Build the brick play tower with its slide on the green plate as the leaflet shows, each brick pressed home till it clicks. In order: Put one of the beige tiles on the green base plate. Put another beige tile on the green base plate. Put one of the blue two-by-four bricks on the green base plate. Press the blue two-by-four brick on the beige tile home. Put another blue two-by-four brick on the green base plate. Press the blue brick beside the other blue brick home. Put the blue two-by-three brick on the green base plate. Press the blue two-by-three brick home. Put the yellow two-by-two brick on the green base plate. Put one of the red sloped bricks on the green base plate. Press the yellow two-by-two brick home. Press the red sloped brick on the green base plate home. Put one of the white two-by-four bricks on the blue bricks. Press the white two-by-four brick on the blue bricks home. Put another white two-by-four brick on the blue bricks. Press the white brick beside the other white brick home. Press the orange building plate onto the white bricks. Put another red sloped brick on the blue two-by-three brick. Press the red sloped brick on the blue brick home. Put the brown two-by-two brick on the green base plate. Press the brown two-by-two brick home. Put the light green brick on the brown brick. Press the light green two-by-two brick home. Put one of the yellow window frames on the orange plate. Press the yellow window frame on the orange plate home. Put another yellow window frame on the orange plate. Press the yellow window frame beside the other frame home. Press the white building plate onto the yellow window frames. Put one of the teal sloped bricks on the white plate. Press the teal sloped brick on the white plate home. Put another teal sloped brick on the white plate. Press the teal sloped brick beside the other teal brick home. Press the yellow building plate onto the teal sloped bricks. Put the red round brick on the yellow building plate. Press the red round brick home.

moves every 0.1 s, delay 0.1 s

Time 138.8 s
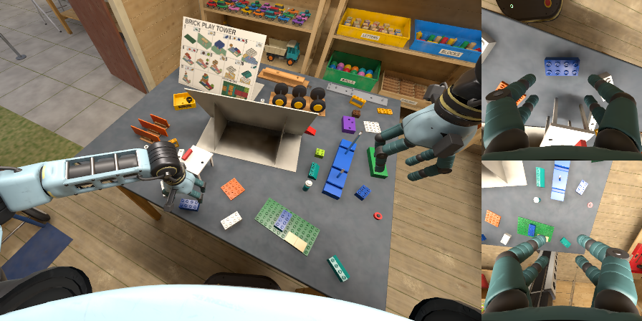C556 R577584306500600499595499469044t519470631i519530631m481530631r481470631e625542250 L455650319501600508401500513075t519546631i519454631m481454631r481545631e390575279 E504556

L500519499
L500522499
L500521499501500500500
L499517499
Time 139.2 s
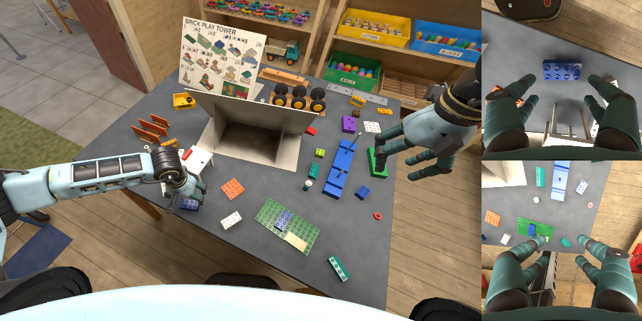C556 R577584306500600499595499469044t519470631i519530631m481530631r481470631e625542250 L455657319501600508401500514075t519546631i519454631m481454631r481545631e391578279 E504556

L499512499
L500508499t500495500i500505500m500506500r500495500
L500504499t500498500i500503500m500504500r500497500
Lt500488500i500519499m500519499r500481499
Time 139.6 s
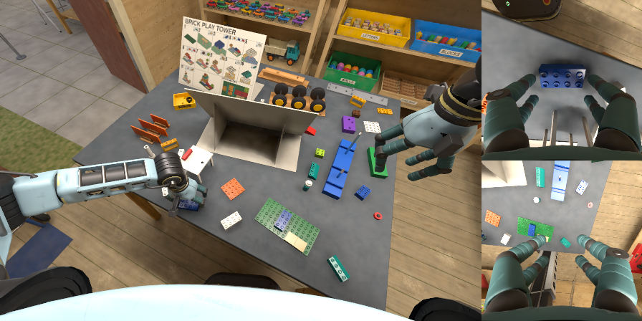C556 R577584306500600499595499469044t519470631i519530631m481530631r481470631e625542250 L455661319501600509401500513071t519544631i519456631m481456631r481544631e392580279 E504556

Lt500495500i500504500m500505500r500496500
Lt500495500i500504500m500505500r500496500
Lt500492499i500512498m500510499r500491498
Lt500482497i500529494m500526494r500474494
